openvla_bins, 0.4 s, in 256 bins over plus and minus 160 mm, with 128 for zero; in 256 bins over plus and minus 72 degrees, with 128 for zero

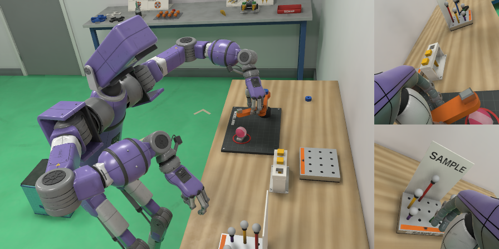R 21 241 1085, 11 83 55, 74 30 -61, 45, tips 15 17 125, 24 77 125, 6 77 126, -10 40 66. L 277 -61 1529, 4 83 55, -29 -52 80, 20, tips 15 -27 124, 25 -61 125, 6 -62 125, -10 -43 56. Base. Camera 970, -12 -83 -55

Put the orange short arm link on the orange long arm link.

128 128 128 128 128 128 120 128 128 128 128 128 128 128 128 128 128 128 128 128 129 129 128 128 128 12 127 130 129 127 127 128 129 127 128 128 128 128 128 128 128
